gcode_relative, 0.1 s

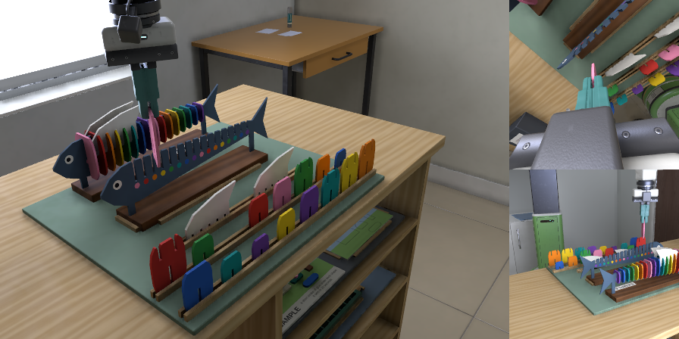R 683 439 1009, 0 -1 -100, -16 -99 1, 3. Camera 25 604 1259, 78 -40 -48, -47 -88 -2

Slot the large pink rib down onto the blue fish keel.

G91 G1 X8.6 Y6.0 Z-0.6 A-0.1 B0.0 C4.0 S0.0
